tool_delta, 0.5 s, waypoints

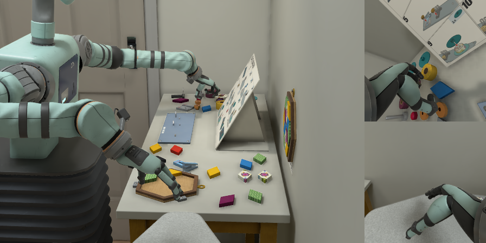R -58 501 1003, 25 91 33, 80 0 -60, 81, tips 13 -10 103, 18 89 104, 3 90 105. L 90 656 2113, -3 98 17, -96 2 -29, 28, tips 13 -11 90, 13 -67 91, 5 -37 62. Base. Camera 705, -1 34 94, 100 2 0

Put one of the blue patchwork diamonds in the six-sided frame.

R500500500500500500500 L500500501492512436499t500501500i500500500m500500500 B500500500
